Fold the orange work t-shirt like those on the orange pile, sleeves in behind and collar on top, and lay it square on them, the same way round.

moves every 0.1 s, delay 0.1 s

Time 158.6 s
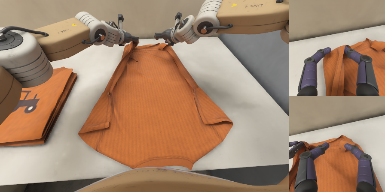C555 R524576396474555580594533508040t500472646i500528647e582518306 L480579401525551583597491477030t500524646i500477647e435535294 E494554

R502492494 L498492499
R502493495 L497493499
R501494496 L498495498
R501494496 L498496498
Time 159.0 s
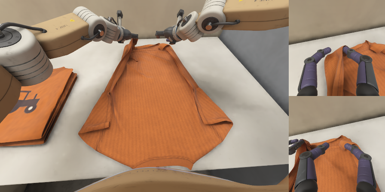C555 R525573394474555580594533507040t500472646i500528647e584515305 L479576402525551583597491477030t500524646i500477647e436534294 E494554

hold
L499498497
hold
hold
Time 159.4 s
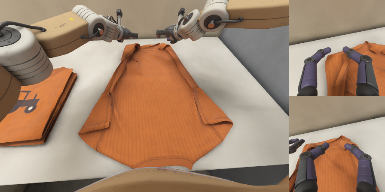C555 R526572394474555580594533508040t500472646i500528647e585514304 L479576402525551583597491477030t500524646i500477647e436533294 E494554

hold
hold
R499498499
R498498499 L498498496
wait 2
L499499497
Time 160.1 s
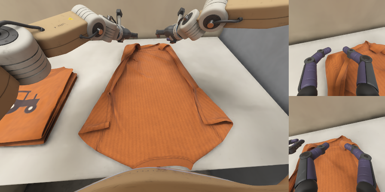C555 R525572394474555580594533508040t500472646i500528647e584515304 L479576402525550583597491477030t500524646i500477647e435533294 E494554

hold
R499496499 L499496497
R499489498e499498501 L498489497e505493499
R500480498e501493501 L498480497e507484498
R500473498e501488500 L499473497501500500500e509479497
R500473498e499485500 L500474496e510479497
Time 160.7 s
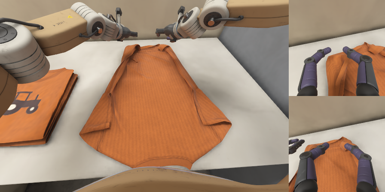C555 R525571394474555580594533508040t500472646i500528647e585515305 L479574403525550583597491477030t500524646i500477647e436532294 E494555

R499475499e498484500 L500474497e510480497
R499478499e497485500 L499478497e511483497
R499479499e497485500 L498480497e510484497
R499481498e497485501 L498481497e510485497
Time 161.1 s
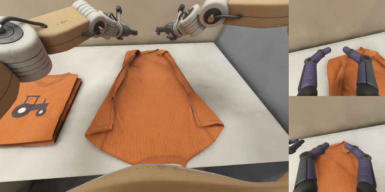C555 R525570396474555580594533507040t500472646i500528647e585516306 L479573404525550583597491477030t500524646i500477647e438530295 E494554

R499484498e497487501 L499484497e511487497
hold
R500498499
R499498499 L498498497
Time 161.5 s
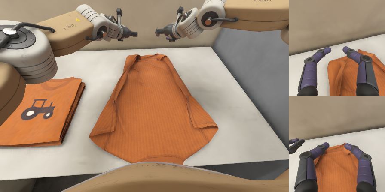C555 R525573397474555580594533507040t500472646i500528647e585520307 L479576406525550583597491477030t500524646i500477647e440533295 E494554

R499494499e497499501 L498494497e505501499
R499494498e497498501 L498494496
R500494498 L499495495
R500495498 L499496495
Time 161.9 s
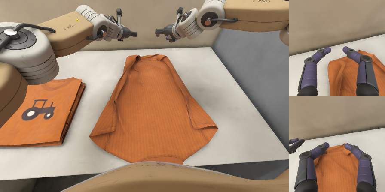C555 R525573397474555580594533507040t500472646i500528647e585520307 L479576406525550583597491477030t500524646i500477647e440534295 E494554

R499493499e497498501 L498493497e507498499
R499493499e497498501 L498493497
R499493498e496496501 L499493496
R499495498 L499496495
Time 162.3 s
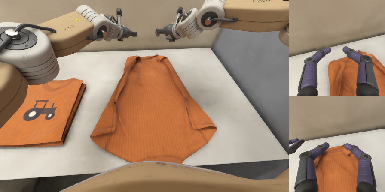C555 R525572398474555580594533507040t500472646i500528647e585520307 L479576406525550583597491477030t500524646i500477647e441534295 E494554

R499493499e497498500 L498493496e506498499
R500495498e497500501 L498494496e507499500
R500494498e498499501 L499494496500500500500e506499499
Re497500501 L499496496e506501499
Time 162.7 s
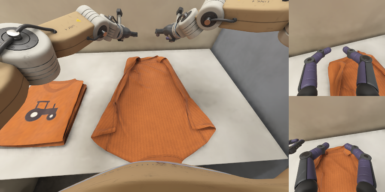C555 R525573398474555580594533507040t500472646i500528647e585520307 L479576406525550583597491477030t500524646i500477647e441534295 E494554

R499496499
R499497499 L498497496
hold
L498498496
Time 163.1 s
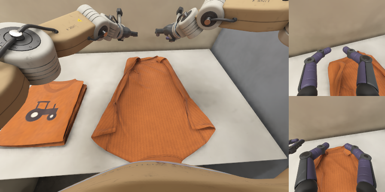C555 R525573398474555580594533507040t500472646i500528647e585520307 L479576406524550583597491477030t500524646i500477647e442534295 E494554

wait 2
B498500500
B488500500
B473500500
B461500500
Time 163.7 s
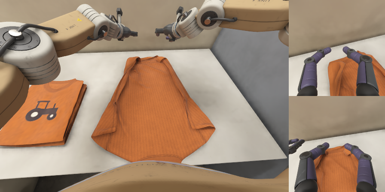C555 R525573397474555579594533507040t500472646i500528647e585520306 L479576406524551583597491477030t500524646i500477647e442533294 E494554

B458500500
L497498493 B466500500
R499502502 L497503497 B482500500
L497503501
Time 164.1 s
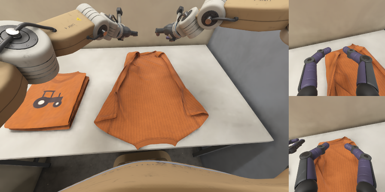C555 R525572398474554580594533508040t500472646i500528647e585520307 L479575406525550583597491477030t500524646i500477647e441533294 E494554

hold
L500498499
hold
hold
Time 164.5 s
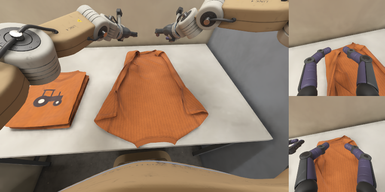C555 R525573398474555579594533507040t500472646i500528647e585520306 L479576406524550583597491477030t500524646i500477647e442534294 E494554

hold
hold
hold
hold
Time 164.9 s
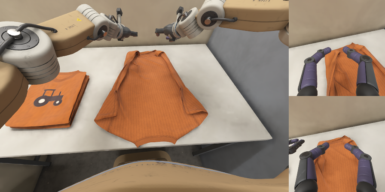C555 R525572398474555580594533507040t500472646i500528647e585520307 L479576406524550583597491477030t500524646i500477647e441534295 E494554

R501498496499501501500 L497498493499498498500t500503500i500497500
R502499494498503502500 L496498490498496497500
R502499492497504503500 L496499487497494495500
R503499490496505504500 L495499485496493493500
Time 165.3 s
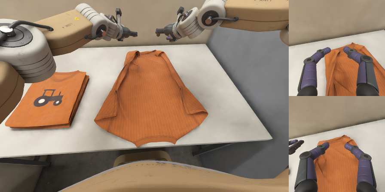C555 R525573397475556579594535505040t500472646i500528647e585520307 L478576405523551583597488480034t500526646i500475647e439532295 E494554

R505499488495506505500 L494499483495491492500
R506500487495507506500 L493499481494490491500
R507500485494508506500 L493498480493489490500
R506500485494508506500 L493498480493489490500
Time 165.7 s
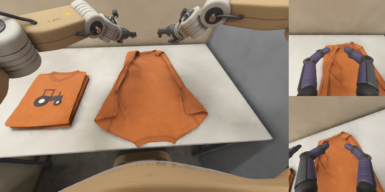C555 R528573393477559578591542495040t500472646i500528647e588519306 L476576399519554582597476494036t500527646i500474647e431529295 E494554

R506499486494508506500 L493499480493489490500
R507501485494509506500 L493499480493488490500
R507500485493509506500 L494499480493488490500
R506500485493508506500 L493499481493489490500
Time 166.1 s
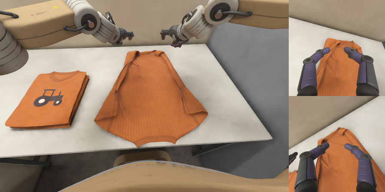C555 R531574387481563575585549480040t500472646i500528647e590519306 L473576391514559579592462513036t500527646i500474647e426527295 E494554

R506500486494508506500 L493499480493489490500
R507501486494508506500 L492499480493488490500
R507500486494508506500 L493499481493488490500
R507500485494508506500 L493499481493488490500
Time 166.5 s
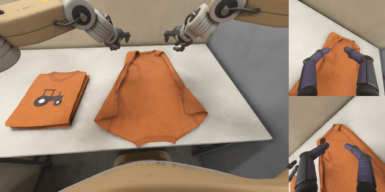C555 R534575381483569571577554466040t500472646i500528647e592518305 L471576383510565575581451531036t500527646i500474647e422526295 E494554

R506500485494508506500 L494500481493489490500
R506500485493508506500 L494499481494489490500
R506500485493508507500 L492499481493488490500
R507500486494508507500 L492499481493488490500
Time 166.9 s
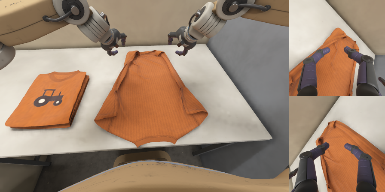C555 R537576375485573566567557452040t500472646i500528647e594518304 L468577376508571570567444549036t500527646i500474647e419527294 E494554

R507500486494508506500 L493499481493488490500
R507501485493508506500 L493499481493488490500e495495498
R506500485494508506500 L493499481493489490500e495490498
R507501484494508506500 L494500479493489490500e493490497
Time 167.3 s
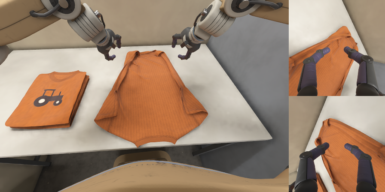C555 R540576370485578561555558440040t500472646i500528647e598518303 L465577368507576565548440565036t500527646i500474647e416526294 E494554

R507502482493508505500e503494497 L494502477492489492500e495492497
R507504480492508504500e502489496 L494503475491489493500t500502500i500498500e495491496
R507506475491507502500e500486495 L495506472491490494500e496487496
R507508471490507501500e500488496 L496507470490491496500e499485495
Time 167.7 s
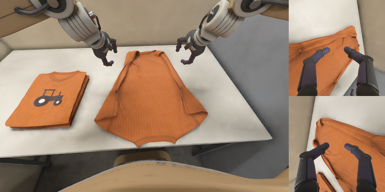C555 R543578363485582555542555428040t500472646i500528647e601516301 L463578359507582557529443577037t500527646i500474647e413522292 E494554

R507509468489507500500e499488496 L497510467489492498500e502485496
R507511466488507499500e497486496 L499512464488493499500e504486497
R507512464488507499500e497487496 L499513463487493499500e504487497
R507513464488507499500e497489496 L498513463487493500500e505487497
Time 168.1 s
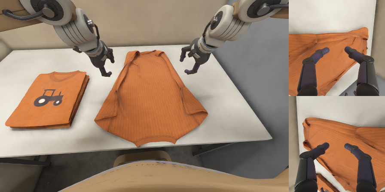C555 R546582351489589545535546418040t500472646i500528647e601510298 L462583347505588547517453586040t500529646i500472647e412515290 E494554

R508514463487507498500e497491497 L498513462487493500500e505487496
R508513464488507498500e498497499 L499513463488493500500e504488496
R507512464488507499500e501502501 L499513464488493499500e504490496
R508513463487507499500e502505501 L498514462487493499500e504490497
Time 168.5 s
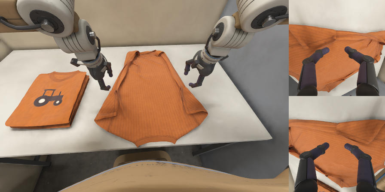C555 R550589334495596528525528408040t500472646i500528647e601506297 L461589329501596529506471595040t500529646i500472647e413509288 E494554

R507513464488506499500e501503501 L498513463487493500500e503494498
R507513467489506499500e499498499 L499512465488493500500e501501501
R506511470490506499500 L499511469489494499500e499507503
R505508474491505499500 L498510473491495499500
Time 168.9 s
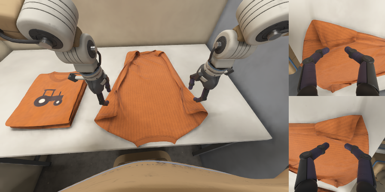C555 R554596319498599512516512402040t500472646i500528647e602507296 L461596314500599512496488599040t500529646i500472647e414507288 E494554

R504507479493503499500 L498508479493496500500
R503505484494502499500 L499506484494497500500
R501502491 L500502491
hold
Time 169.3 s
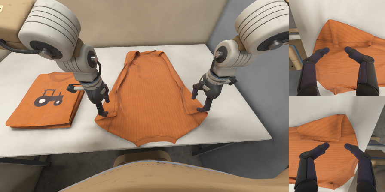C555 R556600310500600501511501401040t500472646i500528647e603508296 L461600305500600501489499599040t500529646i500472647e413510289 E494554

hold
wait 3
L500499500
hold
L500499500
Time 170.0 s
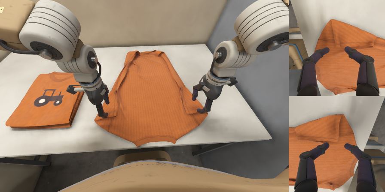C555 R556600309500600500511500401040t500472646i500528647e603508297 L461600304500600500489500599040t500529646i500472647e413510289 E494554

hold
hold
R500502499t500499500i500501500 L500503499
R500506499 L501506499
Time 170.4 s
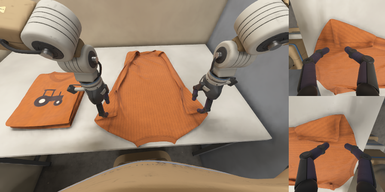C555 R556600309500600500511500401040t500472646i500528647e603508297 L461600304500600500489500599040t500529646i500472647e413510289 E494554

R500510499500501500500 L502510499
R500513500 L502513499
R500515500 L502516499
R500516500 L503517499
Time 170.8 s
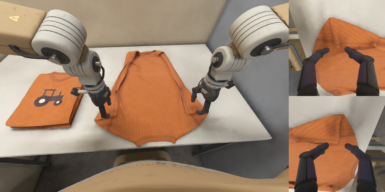C555 R556605310500600500510500401041t500471646i500529647e603511298 L462605304500600500489500599040t500529646i500472647e414513290 E494554

R501516500 L503515499
R501514500 L502514499
R500511499 L502511499
R499507499 L501508499
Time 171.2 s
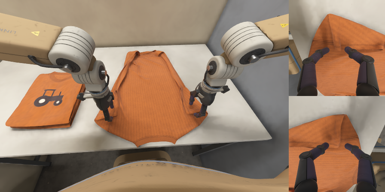C555 R557612310500600500510500401041t500471646i500529647e602516300 L463612304500600500489500599040t500529646i500472647e416518292 E494554

R499503499
hold
hold
hold
L500500499
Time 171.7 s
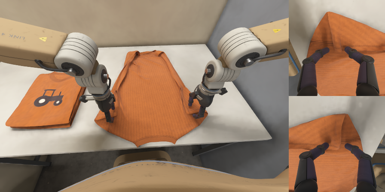C555 R557614310500600500510500401041t500471646i500529647e602518301 L463614304500600500489500599040t500529646i500472647e417520293 E494554

R500499499 L500501499
L499502499
L499501499
L499501499
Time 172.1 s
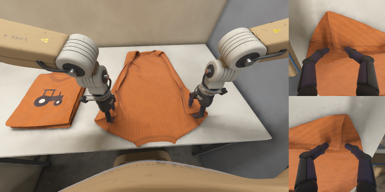C555 R557614310500600500510500401041t500471646i500529647e602518301 L463615304500600500489500599040t500529646i500472647e417520293 E494554

L500502499
L500502499
L499502498
L499502498
